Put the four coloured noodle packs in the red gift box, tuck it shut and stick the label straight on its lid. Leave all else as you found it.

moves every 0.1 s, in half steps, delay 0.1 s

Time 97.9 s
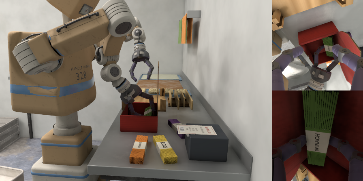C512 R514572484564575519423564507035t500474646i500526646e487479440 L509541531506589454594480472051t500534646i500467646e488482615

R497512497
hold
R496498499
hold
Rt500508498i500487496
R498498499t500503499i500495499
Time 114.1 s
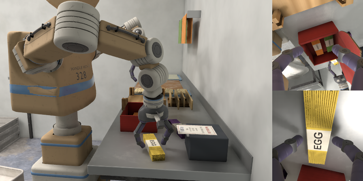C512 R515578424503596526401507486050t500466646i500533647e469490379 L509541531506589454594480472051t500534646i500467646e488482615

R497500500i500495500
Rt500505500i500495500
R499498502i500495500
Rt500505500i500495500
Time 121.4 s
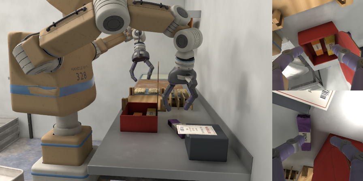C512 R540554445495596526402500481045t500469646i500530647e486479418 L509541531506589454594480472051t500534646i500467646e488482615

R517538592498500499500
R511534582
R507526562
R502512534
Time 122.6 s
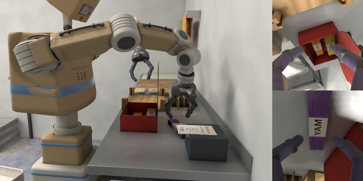C512 R544570464495597526402500481051t500466646i500534647e491492432 L509541531506589454594480472051t500534646i500467646e488482615

R494544498
R495530496
R497512497
R497502497
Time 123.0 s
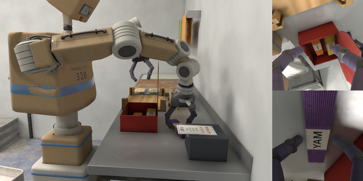C512 R544578464495597526402500481052t500466646i500534647e492496431 L509541531506589454594480472051t500534646i500467646e488482615

hold
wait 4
R494498498
hold
hold
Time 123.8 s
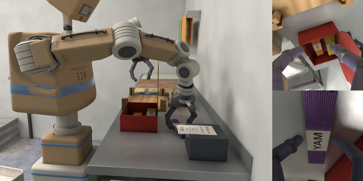C512 R544578464495597525402500481052t500466646i500534647e492496431 L509541531506589454594480472051t500534646i500467646e488482615

hold
R496500499t500505500i500494500
R496502499
Rt500505500
Rt500505500i500494500
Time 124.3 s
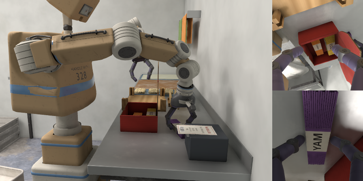C512 R544578464495597525402500481042t500470646i500529647e492496431 L509541531506589454594480472051t500534646i500467646e488482615

Rt500505500i500494500
Rt500505500i500494500
Rt500502500i500496499
Rt500506498i500490497
Rt500511496i500484494
R496494499t500512496i500483494
R496476499t500512496i500482494
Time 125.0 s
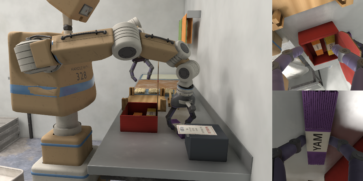C512 R544578464495597525402500481034t500474646i500525647e492496431 L509541531506589454594480472051t500534646i500467646e488482615

R494454498
R494424498t500512497
R494404492501502498500
R487408467
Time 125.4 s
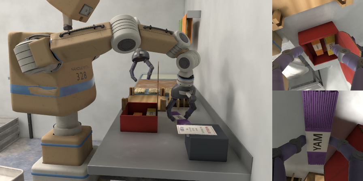C512 R544564463496597526402501482034t500474646i500525647e490488431 L509541531506589454594480472051t500534646i500467646e488482615

R479428436500504500500
R470458410500504503500
R465484395500504503500
R465498389500506503500
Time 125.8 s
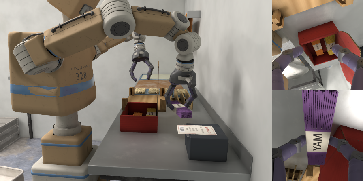C512 R539555446496597526401500485034t500474646i500525647e485479416 L509541531506589454594480472051t500534646i500467646e488482615

R465498389500506503500
R465498392499506502500
R461498393499506502500
R444498406500506503500
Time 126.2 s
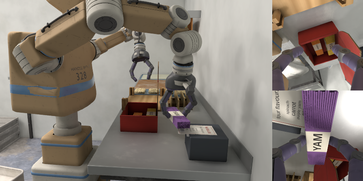C512 R532555423496596526401499490034t500474646i500525647e478477398 L509541531506589454594480472051t500534646i500467646e488482615

R427498420500506503500
R406498452499506502500
R393496486497506503500
R395496522499506504500
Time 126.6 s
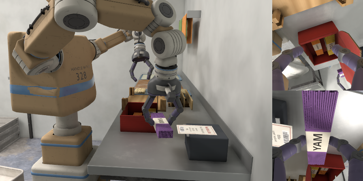C512 R514555412497597526400498494034t500474646i500525647e463477380 L508540531506589454594480472051t500534646i500467646e488482615

R407498551500506503500
R438498579500508503500
R467498601500508503500e524492521
R487500614500506506500e550486544
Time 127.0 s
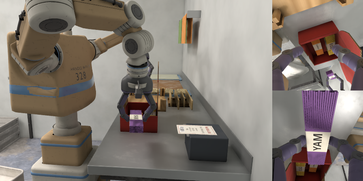C512 R500555426497597526400497500034t500474646i500525647e458478376 L508540531506589455594480472051t500534646i500467646e488482615

R498500618502506504500e559488554
R502500616502506501500e561490564
R502498619502506501500
R502498619503506503500
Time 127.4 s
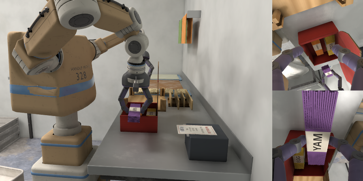C512 R500556450497597525400496504034t500474646i500525647e470475389 L509541531506589455594480472051t500534646i500467646e488482615

R502500619503506503500
R502500616502506501500
R501500610502506501500
R500500596
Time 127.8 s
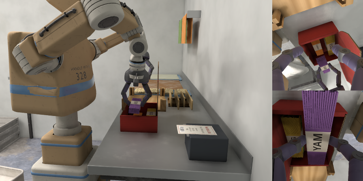C512 R501556475496596526401494508034t500474646i500525647e481475407 L509541531506589454594480472051t500534646i500467646e488482615

R499498577502504501500e521500569
R498498541e508496539
R498498511
R498496499501500498500
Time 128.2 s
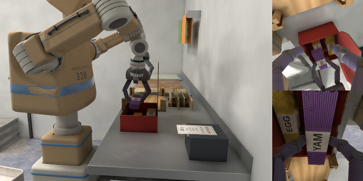C512 R501557485496596526401493510034t500474646i500525647e484475417 L509541531506589454594480472051t500534646i500467646e488482615

hold
R498500499
R501520498
R504542498
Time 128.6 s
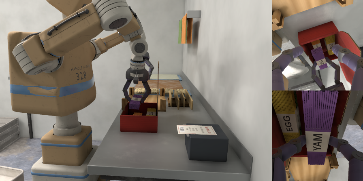C512 R502558485496596526401493510034t500474646i500525647e484476417 L508541531506589454594480472051t500534646i500467646e488482615

R503550497
R500546497
R497536497
R496528499
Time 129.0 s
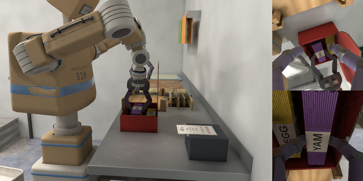C512 R502569485496596526401493510034t500474646i500525647e487482418 L509541531506589454594480472051t500534646i500467646e488482615

R496514499
R498502499
hold
hold
hold
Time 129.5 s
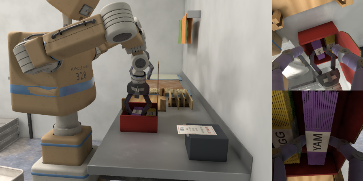C512 R502571485496596526401493510034t500474646i500525647e488484418 L509541531506589454594480472051t500534646i500467646e488482615

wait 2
R498496499
hold
R498498499
R498498499
hold
R498498499t500506498i500491498
R498500499t500499500i500499500
Rt500498500i500502500
Rt500496500i500504500
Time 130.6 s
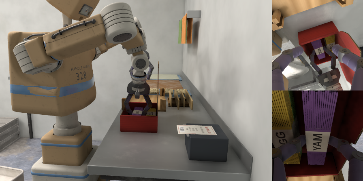C512 R503571485496596526401493510038t500472646i500526647e488484418 L509541531506589454594480472051t500534646i500467646e488482615

R497482497t500497500i500504500
R497456497t500497500
R495438482501498496500t500499500i500502500
R490432457505496491500
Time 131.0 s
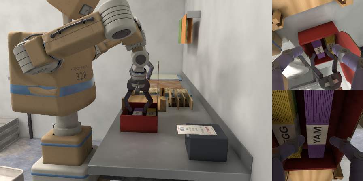C512 R502564484497596527401494509044t500469646i500530647e486480416 L509541531506589454594480472051t500534646i500467646e488482615

R490438427508492488500
R490446406510490485500e442476393
R489456397510488485500
R489458394509488484500
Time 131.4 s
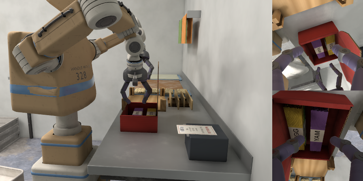C512 R501552466505594534400505503045t500469646i500530647e474475394 L509540531506589454594480472051t500534646i500467646e488482615

R491458396509488484500
R492456394510488482500
R493460406509488484500
R493466420506490487500
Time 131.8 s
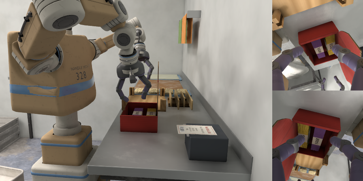C512 R500544445514590542402518495045t500469646i500530647e455479373 L508541531506589454594480472051t500534646i500467646e488482615

R495478448504494493500
R497488476
R498496496500500500500
hold
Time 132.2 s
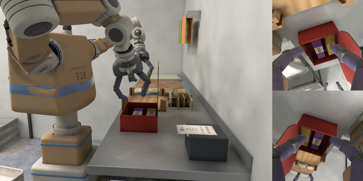C512 R499541438516588544403521493045t500469646i500530647e448481369 L509541531506589454594480472051t500534646i500467646e488482615

hold
B496499500
B486498501
B472496502
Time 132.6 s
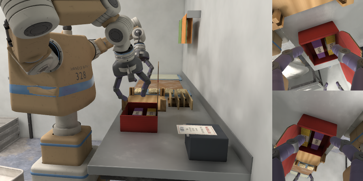C512 R498541438516588544402521493045t500469646i500530647e446481368 L507541531505589455594480472051t500534646i500467646e485482615

B458494503
R492494501 B448493503
B442492503
B442492504
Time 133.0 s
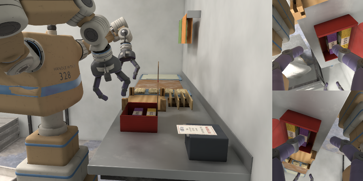C512 R476541438516588544403521492045t500469646i500530647e426481368 L484540531506589454594479473051t500534646i500467646e463482615

B445492504
B452493503
B463495502
B478497501
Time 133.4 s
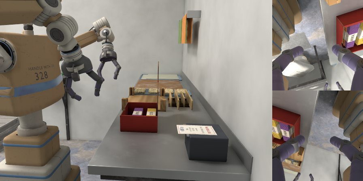C512 R456541438515588544403521491045t500469646i500530647e407481368 L463540531507589455594479474051t500534646i500467646e442482615

hold
hold
hold
hold
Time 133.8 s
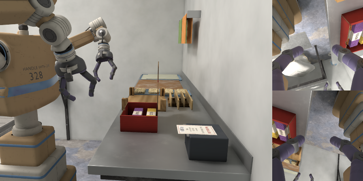C512 R456541438515588544403521491045t500469646i500530647e405481368 L463541531506589455594480474051t500534646i500467646e440482615

hold
hold
hold
hold
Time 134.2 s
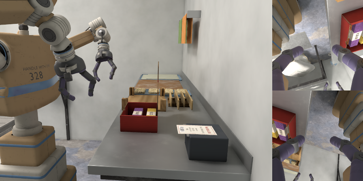C512 R455541438515588544403521491045t500469646i500530647e405481368 L462540531507589455594480474051t500534646i500467646e440482615

hold
hold
R518478516498498493500t500502499i500496499 L511498488498500490500t500495500i500504500
R540456533495498488500t500509498i500487497 L528500474496500480500
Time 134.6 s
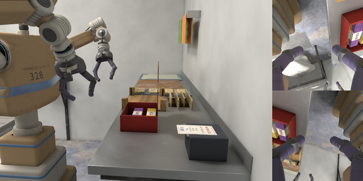C512 R456540439516588544403523491044t500469646i500530647e406480369 L463540530509588454594477474050t500533646i500467646e440482615

R557440545492498482500t500504500i500494499 L542502462495500472500t500495500i500504500
R564432551490496478500t500511498i500485496 L550504456494500465500t500497500i500504500
R567430554491496476500t500498501i500505501 L551504451493500462500t500494499i500508499
R569428555493496475500i500506502 L553504448493500459500t500499500i500502500
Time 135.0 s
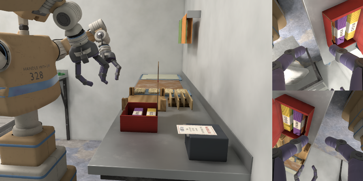C512 R470526449528588539407535486023t500478645i500518644e415470381 L474542521528582451586456475039t500527646i500472646e445482609

R569430552493496475500 L555504450493498459500t500493498i500509498
R569432552491498476500e523454574 L555504450492498461500t500502501i500498501
R573436553491498476500 L555504450492500461500i500498501
R577442555491496476500 L555504450493500459500t500504501e530530460
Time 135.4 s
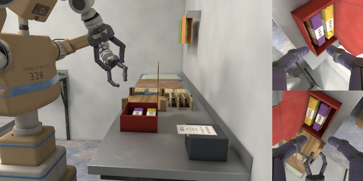C512 R486513461541585534415549481037t500473646i500527647e420460396 L487543510549569447570433477035t500526646i500475646e452486600

R584454553493496478500 L556504448493498459500e530534457
R591468551493498478500 L558504447493500459500e529550464
R597482551493498478500 L556506448493500459500e526562470
R597494548494498479500 L555506450492500461500e523568477
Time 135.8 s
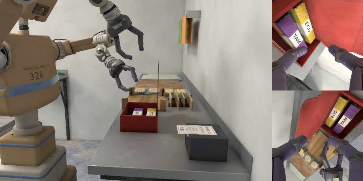C512 R506505472552580531423559476037t500473646i500527647e427458415 L500543499566551445549415480038t500528646i500473647e458495592

R599500548494498479500 L553506448492500461500e517570478
R598502546494498479500 L552504453492498461500
R583502539495498482500 L543504463494498468500
R564502527496498486500 L531500474496500475500
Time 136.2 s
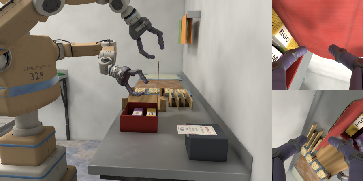C512 R526506482561574529432567472037t500473646i500527647e434464434 L511545490577530444526405485038t500528646i500473647e460507587

R536500513 L517498483498500485500
L505498494498500493500
R497498497
hold
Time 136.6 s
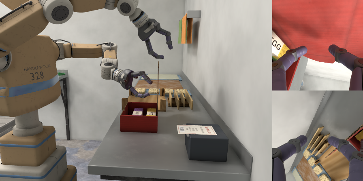C512 R531506484563572529434569471037t500473646i500527647e436468440 L514545488579524443520403486038t500528646i500473647e461509585

hold
hold
hold
R494500498
hold
